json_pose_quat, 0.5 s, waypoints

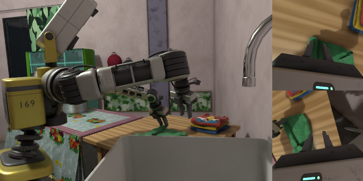R 570 -188 158, 33 16 -93, 9 -99 -14, 33. L 665 70 40, 47 9 -88, 19 -98 0, 30. Base. Camera -187 -873 400, 57 81 -12, 81 -58 -5
{"right": {"position": [0.570, -0.188, 0.158], "rotation": [0.078, -0.982, -0.031, -0.171], "gripper": 0.033}, "left": {"position": [0.665, 0.070, 0.040], "rotation": [0.022, -0.965, -0.091, -0.246], "gripper": 0.030}, "base": [0.000, 0.000, 0.000]}

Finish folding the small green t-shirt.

{"right": {"position": [0.570, -0.189, 0.157]}, "left": {"position": [0.665, 0.070, 0.023], "rotation": [0.022, -0.965, -0.091, -0.245]}}
